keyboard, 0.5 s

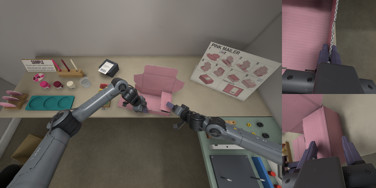R 208 671 267, -33 66 67, 79 58 -19, 60. L 34 705 248, 48 87 -14, -21 -4 -98, 8. Base. Head 0 62. Camera 752, 0 88 47, 100 0 0

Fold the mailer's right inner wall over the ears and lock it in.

R> a3 f35 w17 k6 l23 x30 L> x8
